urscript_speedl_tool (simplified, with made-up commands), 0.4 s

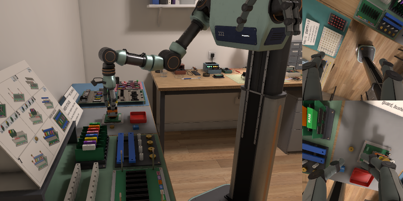R -192 407 1104, 0 100 0, -44 0 90, 38, tips 0 -28 146, 12 27 147, -12 27 146. L 272 31 625, 0 100 0, -48 0 88, 126, tips 0 75 145, 12 -74 147, -12 -74 147. Base. Camera 526, 0 33 94, 100 0 0

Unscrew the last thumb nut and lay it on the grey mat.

right: speedl(in_tool([-0.002, 0.090, -0.035, 0.00, 0.02, 1.83]), a=5)
right: rq_move(178)
right: set_thumb([0.000, 0.000, 0.000])
right: set_index([0.000, 0.000, 0.000])
right: set_middle([0.000, 0.000, 0.000])
left: speedl(in_tool([0.000, 0.000, 0.000, 0.00, 0.00, 0.00]), a=5)
left: rq_move(0)
left: set_thumb([0.000, 0.000, 0.000])
left: set_index([0.000, 0.000, 0.000])
left: set_middle([0.000, 0.000, 0.000])
set_base([0.000, 0.000, 0.000])
